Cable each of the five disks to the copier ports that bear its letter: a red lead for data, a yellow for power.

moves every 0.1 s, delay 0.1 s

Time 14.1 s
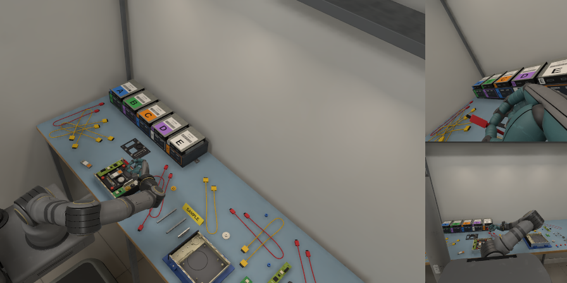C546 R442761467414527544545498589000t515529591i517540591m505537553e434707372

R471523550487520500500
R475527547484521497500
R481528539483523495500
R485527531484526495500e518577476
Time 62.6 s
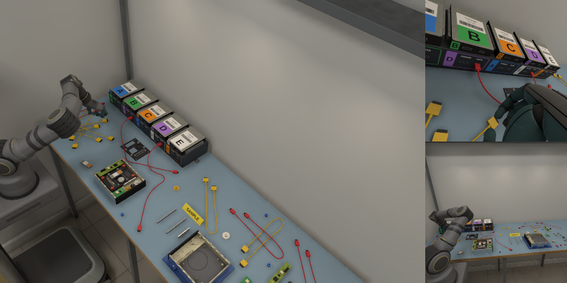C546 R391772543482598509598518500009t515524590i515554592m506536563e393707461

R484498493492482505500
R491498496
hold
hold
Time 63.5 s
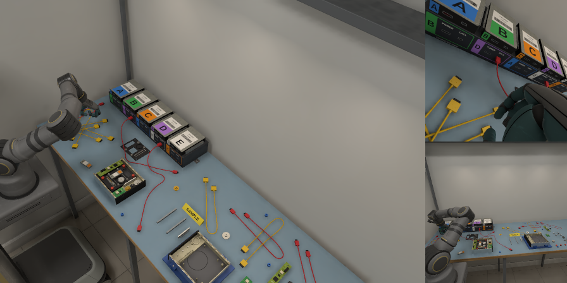C546 R384771540475597494594525521009t515524590i515554592m506536563e394707460

B498537500
B498539501
B498530501
hold
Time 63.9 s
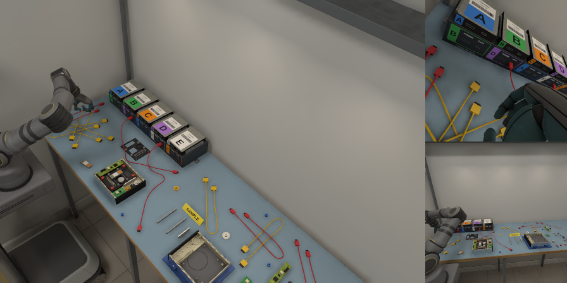C546 R373771549475597494594525521009t515524590i515554592m506536563e385708468

hold
hold
hold
hold
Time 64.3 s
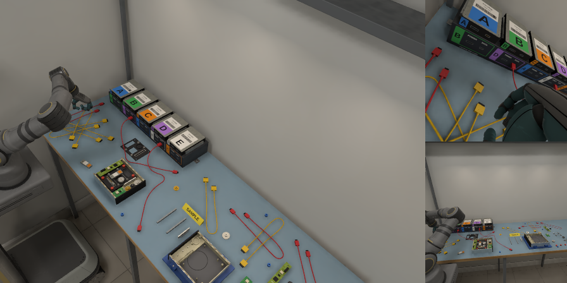C546 R373771550475597494594526521009t515524590i515554592m506536563e382707470

hold
hold
R503500504501502500500
R507500511502504499500
R514500523504509498500
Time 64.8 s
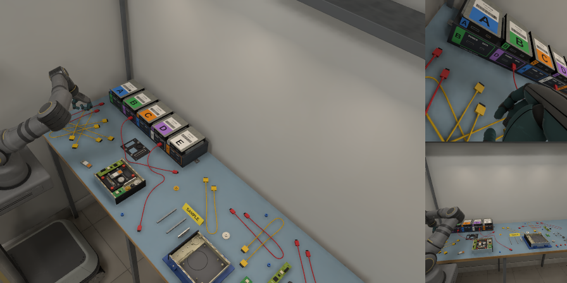C546 R373771550475597495595525521009t515524590i515554592m506536563e382708470

R521500535506514497500
R529501547508519496500
R533501555510523495500
R534502555511526493500e487517547
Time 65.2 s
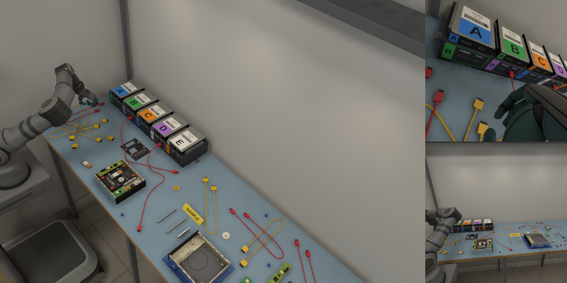C546 R379771561478597503597522508009t515524590i515554592m506536563e381709477

R532502552512529491500e484519546
R527502543512532490500
R521502533512534488500
R511502517512535487500
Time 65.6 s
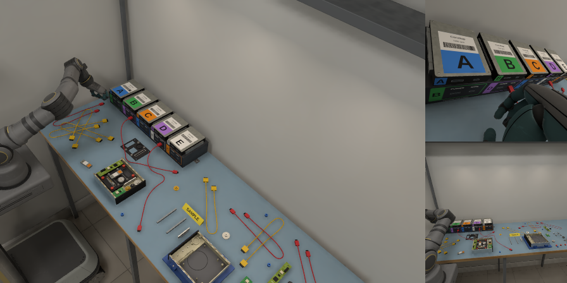C546 R388772577489597520597515481009t515524590i515554592m506536563e377714491

R502502501511536486500
R492502484509537485500
R485503470508537485500
R480505460506535485500
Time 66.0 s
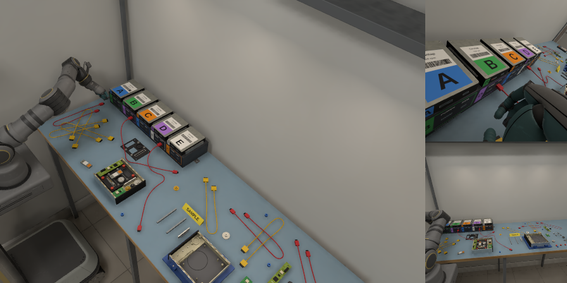C546 R390773578512595530585505448009t515524590i515554592m506536563e371716498

R477510455505532486500e491488501
R479517456503528488500e488487503
R483524461502523490500e489491505
R489529470501518493500
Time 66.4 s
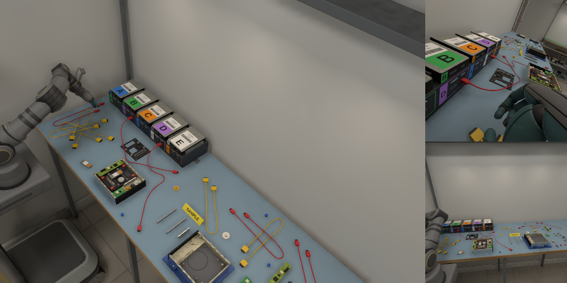C546 R384776566535590527564498423009t515524590i515554592m506536563e369713499

R495531479500512495500
R499527488500507498500
R501522494
R501513498
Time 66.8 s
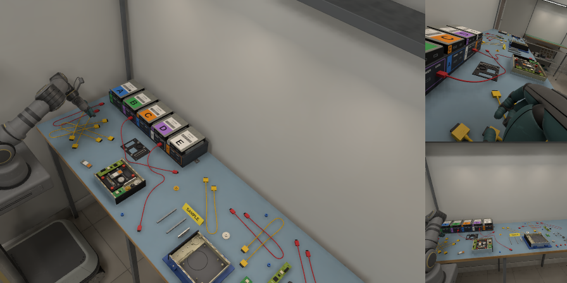C546 R382784559543587523553496416009t515524590i515554592m506536563e367713501

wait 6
R501499499
hold
hold
hold
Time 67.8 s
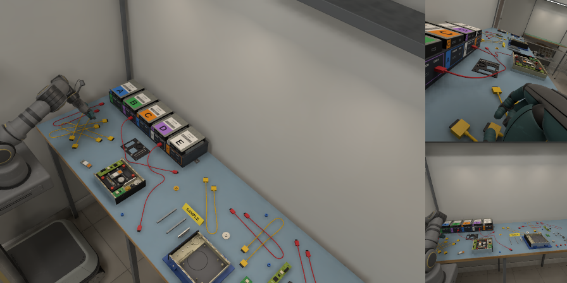C546 R383787559543587522553496415009t515524590i515554592m506536563e367715502

R504504501
R508510503
R515520505
R519528507
R518531507
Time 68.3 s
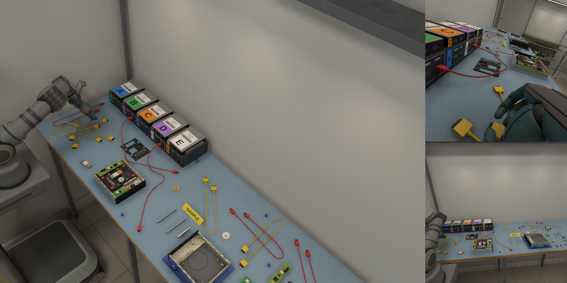C546 R384789560543588522553496415009t515524590i515554592m506536563e368717502

R514528505
R508521503
R504514501
R502508500
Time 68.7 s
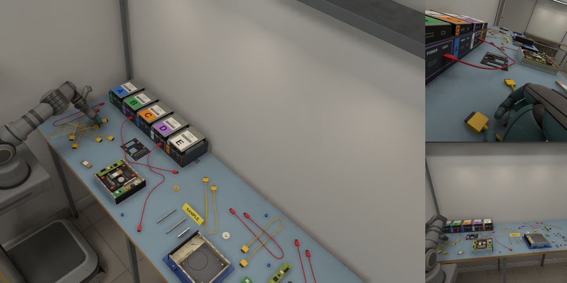C546 R389798562543588522553496415009t515524590i515554592m506536563e368722505

hold
hold
hold
Rt499505500i500495500
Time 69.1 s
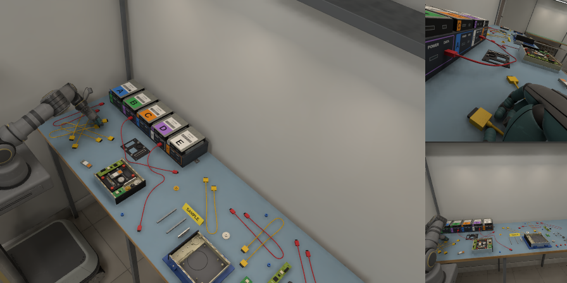C546 R389800562543587522553496415009t515524590i515554592m506536563e368724505

hold
Ri501495500
Rt500502500i501495500
Ri501495500
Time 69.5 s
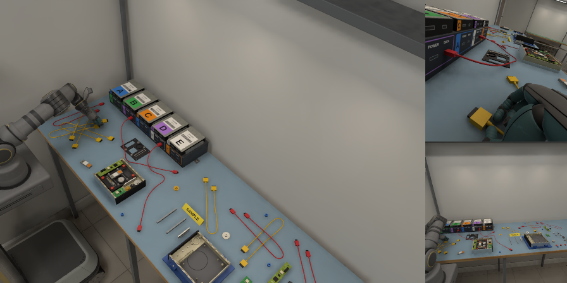C546 R389800562543587523553496415003t515528590i515550592m506536563e368724505

Rt500502500i501495500
Rt500503500i501495499
Rt499504500i500495499
Rt499504500i500496499
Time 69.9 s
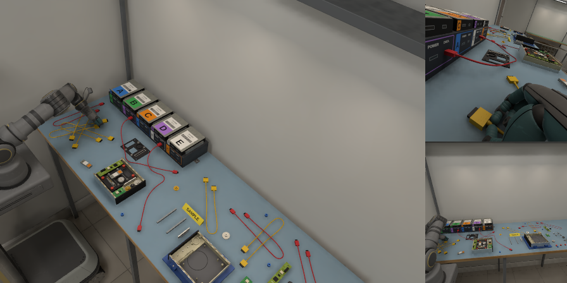C546 R389800562543588522553496415000t515529590i516544592m506536563e368724505

Rt499504500i500496499
Rt500501499i500499499
Rt500504498i501496497m500500499
Rt501507496i502493495m500500497
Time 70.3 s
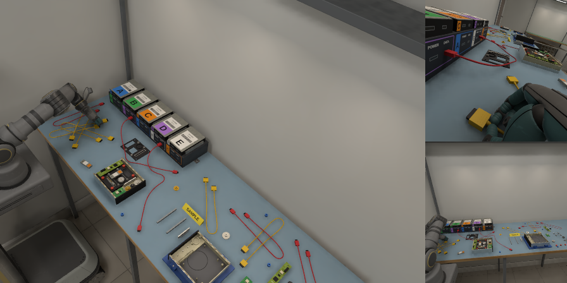C546 R389800562543587523553496415000t515530591i516543593m506536563e368723505

Rt501509495i502491494
R501499500t501509496m500500497
R501496501m500500497
R502491503
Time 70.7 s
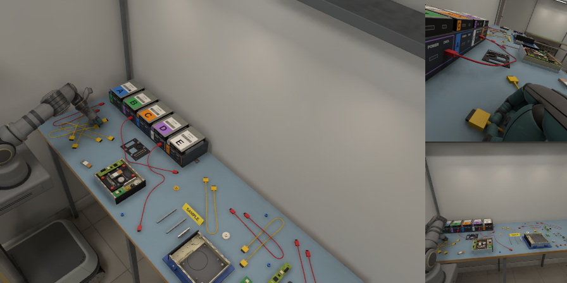C546 R389800562543588522553496415000t515530590i516542592m506536560e368724505

R503484505t501507497i502493496m500500497
R503481506t500505498i501495497
R503481505t500504498i501496497m500500497
R502486504
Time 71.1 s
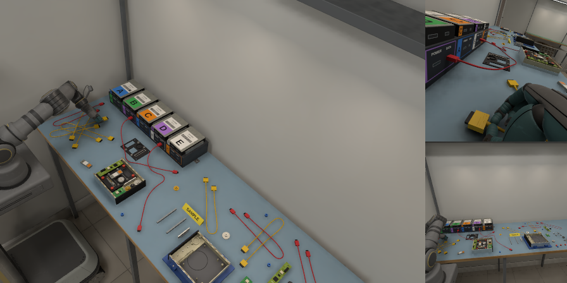C546 R390797563543587522553496415000t515530591i516543592m506537556e368722505

Rm500501499
hold
hold
hold
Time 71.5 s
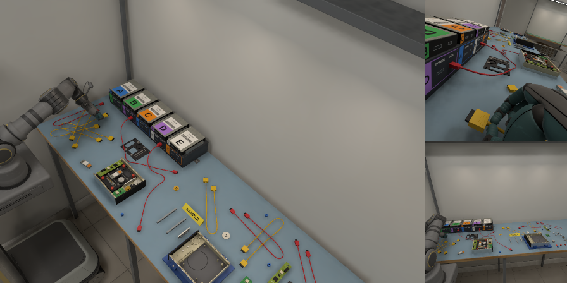C546 R390793564543588522553496415000t515530591i516543592m506537554e367721505

R499497501500498500500
R498495504501495502500
R495491510503489504500
R493489515505483507500
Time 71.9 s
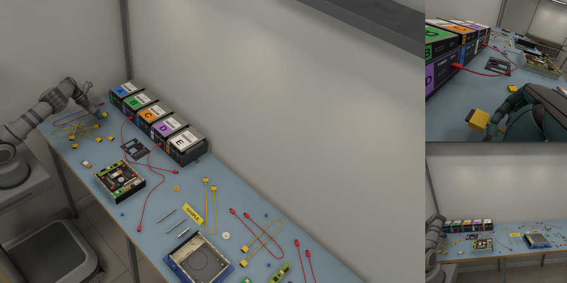C546 R390792565542588524555496417000t515530591i516543592m506537555e367720505

R493488522506477510500
R496490526506474511500e512490483
R503495530506476510500
R511500531505481509500
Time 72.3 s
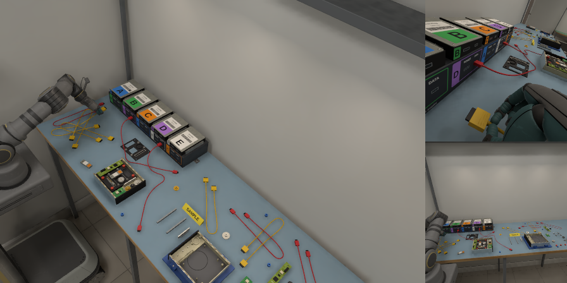C546 R387789572527589536572507431000t515530591i516543592m506538555e369716501

R518504532503487506500
R523505530t500505498i501495497
R521505524
R517503517i501494497m500500499
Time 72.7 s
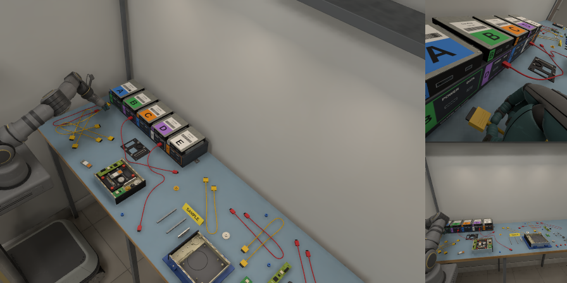C546 R392790581515590542580514442000t515530591i516543592m506538555e371719501

R510502509t500506497i501493496
Rt500504498i501495497
hold
Rm500500501
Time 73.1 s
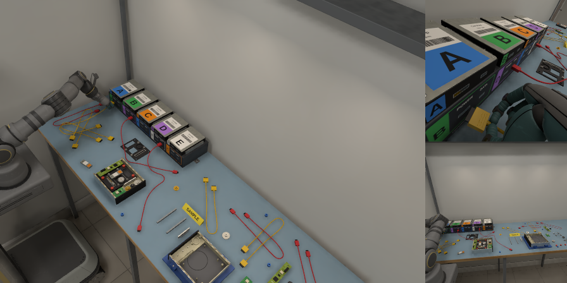C546 R395791585515589542580514442000t515530591i517542592m506537554e370723503

hold
hold
hold
R501500500
R501500501
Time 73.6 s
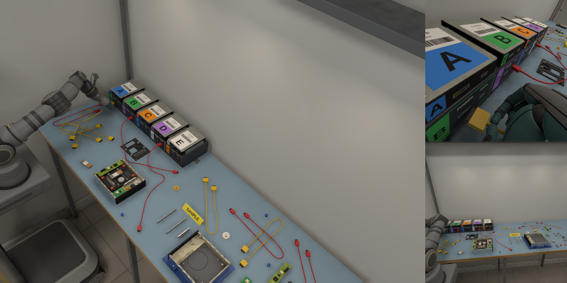C546 R395791585515589542580514442000t515530591i516542592m506537555e370723504

R501501502
R501501503
R501501503
R502500503
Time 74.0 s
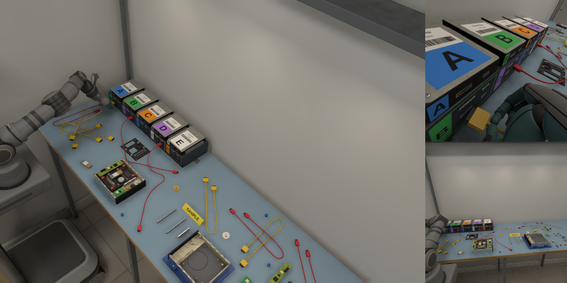C546 R395792585515589542580514442000t515530591i516542592m506538555e369723504

R503500502501500502500
R503500502502500503500
R503500501502501503500
R502500500502503503500
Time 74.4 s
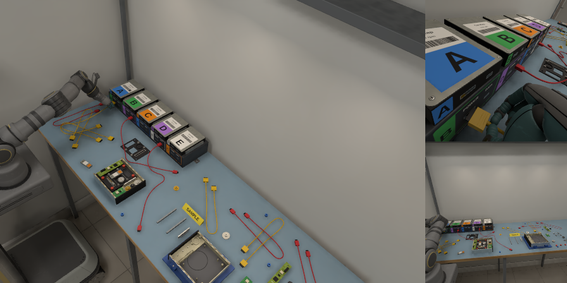C546 R396792586514589543580516442000t515530591i516542592m506537555e369724504

R501499500502508503500
R500499500502514503500
R499499501502517502500
R499499502502518502500
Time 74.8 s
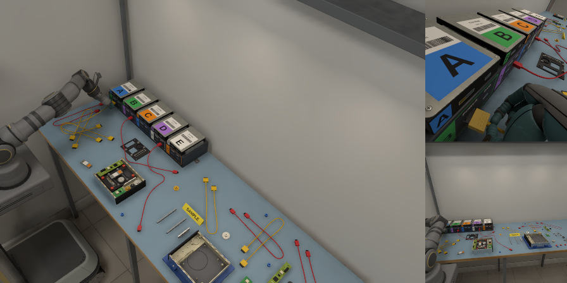C546 R396792586515589544574519436000t515530591i516542592m506538555e369725505

R499500503501517501500
R499500504500514501500t501506497i501494496m500500499
R500499505t501507497
R501499505499505501500i502493496
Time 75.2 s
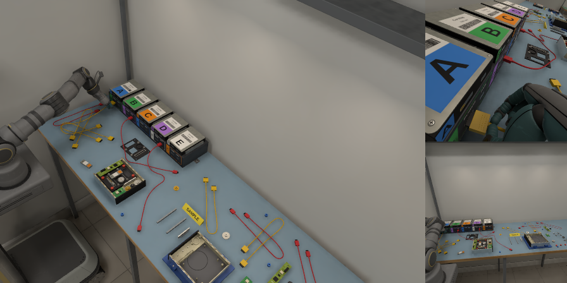C546 R395792587521589542562521425000t515530590i516543592m506538554e365729509

R503499504500501501500t501508496i502492495m500500499
R503500504t501509496
R503500503500499500500
R503500503t502508496
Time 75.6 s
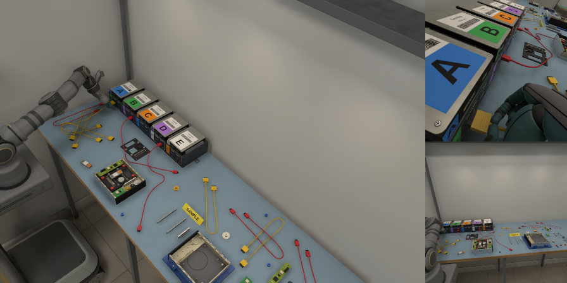C546 R395792588521589541560521423000t514531590i516543592m506538553e363730511

hold
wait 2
R503500504500501501500t502509495i502490493
R503501504499503501500t503512493i503487491
R503501505499504501500t503513493
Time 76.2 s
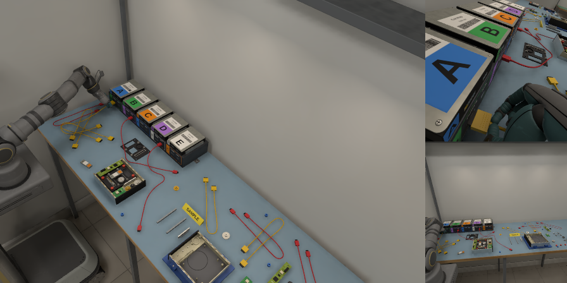C546 R395791588521589540560521423000t514532590i516543592m506538553e362730511

R504501506499504500500
hold
R504501505500502500500
Ri503486491
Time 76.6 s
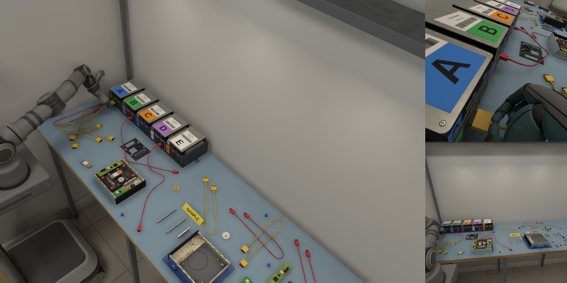C546 R395792588522590539557520420000t514533590i516544592m506537553e359733513

hold
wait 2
R506500506
R507501507
R508501508
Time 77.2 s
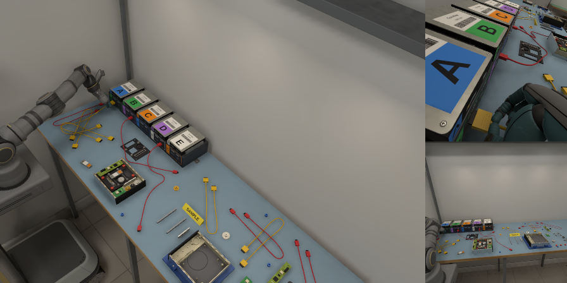C546 R395792588522590539556520420000t514533590i516544592m506537553e359733514

R509501507
R507500505
hold
hold
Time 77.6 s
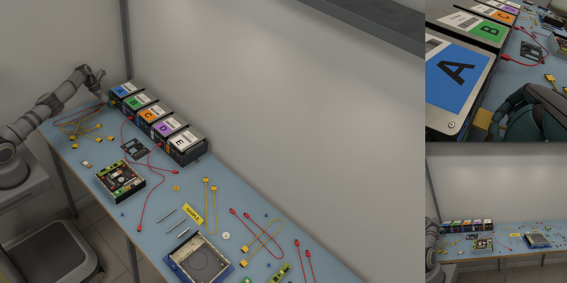C546 R396792589522590538556520420000t514533590i516544592m506537553e357735515

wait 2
R505500504
R503500502
R502500501t502507496i502491494m500500502
R501500499t501499499i500500498m499499506
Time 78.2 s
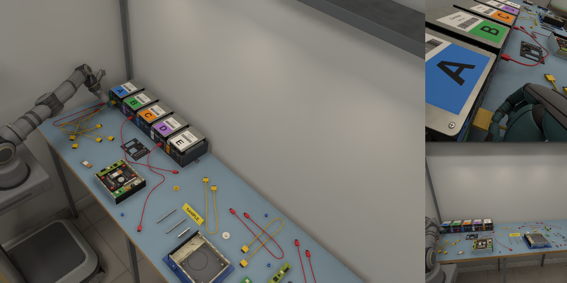C546 R396792589522590538556520420000t514533590i516544592m506537553e357735515

R500500499t501494501i499507500m499499507
Rt501493501i499508500m500500504
R499497498t502493502i499508501m500500502
R498492497t502494501i500503500m500500502
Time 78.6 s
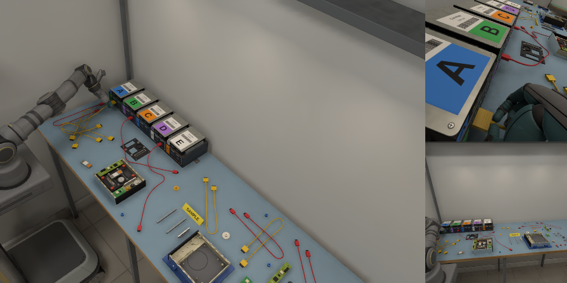C546 R396792589522589539556521420000t514530589i515550591m505536559e359734514

R494480493t502495501i500501500
R489469489t501494501i499502500m500500502
R486462485t500498500
R486460484t499501500i500501500
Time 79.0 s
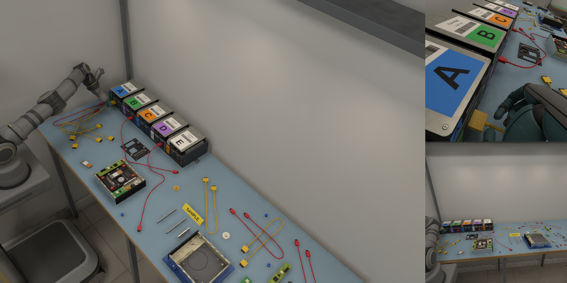C546 R394788588522589539556521420009t515523591i515553591m505536561e361730512

R488466486
R491475490
R495485494
R498492496
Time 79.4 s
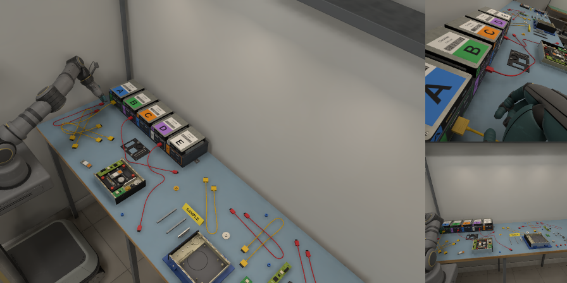C546 R390777584522589539557521420009t515524591i515555591m505536562e363721508

hold
hold
hold
hold
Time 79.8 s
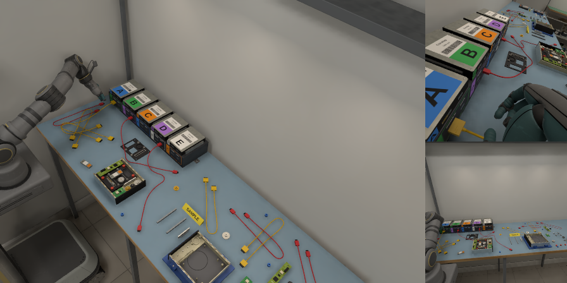C546 R389775583522589539556521420009t515524591i515555591m505536562e364719507

R501499494498501500500
R502499487497504499500
R504498472493508498500
R504497459490512497500
R504496449488518497500
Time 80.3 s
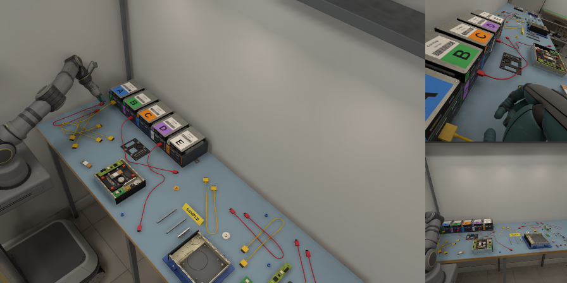C546 R390775579525591534553517417009t515524591i515555591m505536562e364718506

R501497445487523497500e505487489
R498497448488529498500e498488495
R493498454490532499500e492489500
R488498463493537500500e487493506
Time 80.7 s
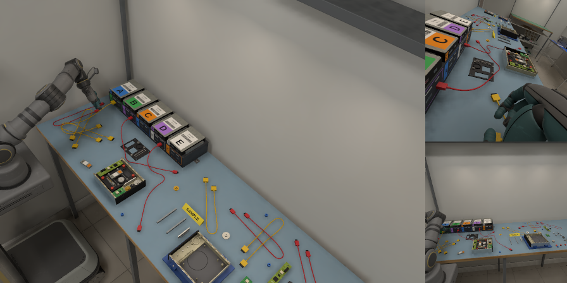C546 R390774563533593516533505406009t515524591i515555591m505536562e366715503

R484498471496539500500e489499508
R481499478498542500500
R480499482499542500500
R479500485499543500500e498509507
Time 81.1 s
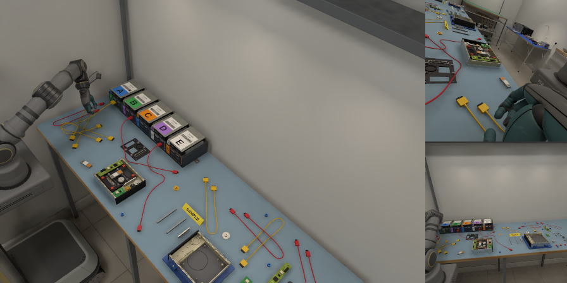C546 R386774553536593498493501400009t515524591i515555591m505536562e363713504

R477500486498543499500e496506507
R476500489497543498500e493504507
R474501490496543498500e493502506
R473501493496543497500
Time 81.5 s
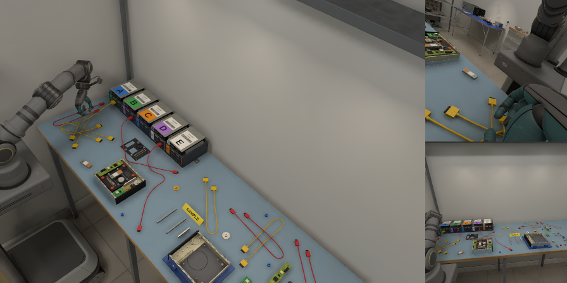C546 R378774549533593481451500413009t515524591i515555591m505536562e362715506

R472502494495543497500
R472504495494542498500e512508495
R473507495493540499500e519510490
R477512494494536500500e524511487
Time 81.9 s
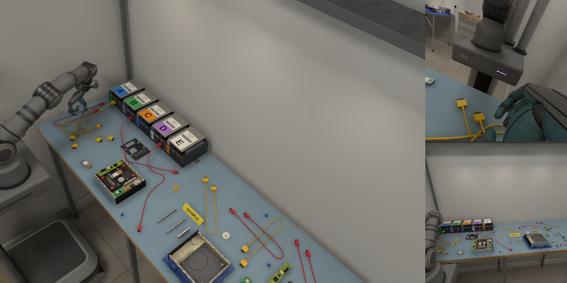C546 R370775546523590464418498443009t515524591i515555591m505536562e362716507

R481518492495531500500e525510484
R485524491496525500500e524511484
R489526491497519500500e521512485
R493524492e517513489
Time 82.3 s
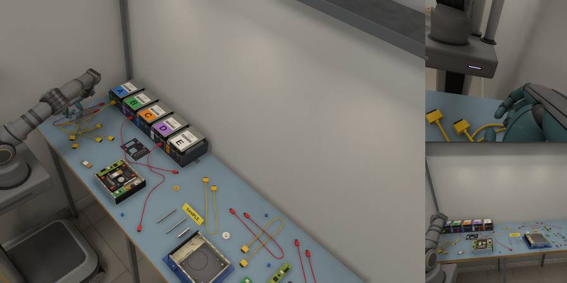C546 R363782544509588453404496474009t515524591i515555591m505536562e371720501

R497519494499506500500e512511491
R499512496
hold
hold
